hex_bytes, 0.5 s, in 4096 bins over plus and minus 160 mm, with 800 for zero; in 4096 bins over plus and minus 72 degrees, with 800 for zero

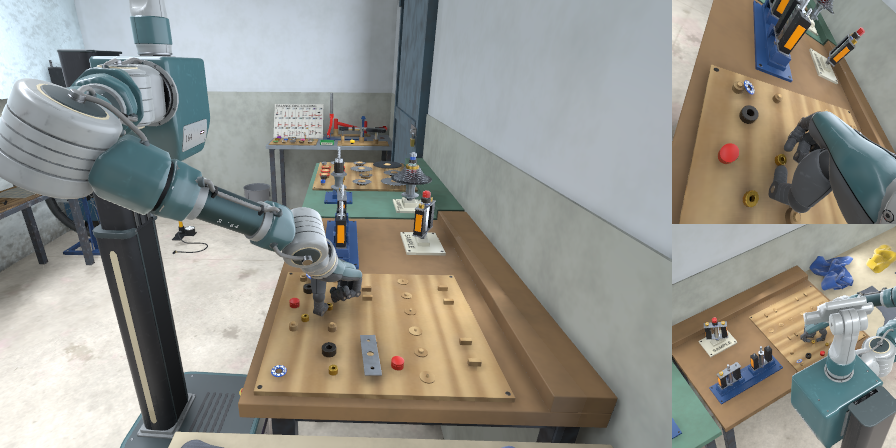R -8 437 627, 0 100 0, 52 0 85, 11, tips 18 28 106, 17 66 108, 6 43 74, -10 40 66, -22 40 59. Base. Camera 440, 0 38 92, 100 -1 0

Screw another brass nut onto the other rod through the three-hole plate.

7FD80283E800800800E228008008008037F3801800800800800800800800800800800800800
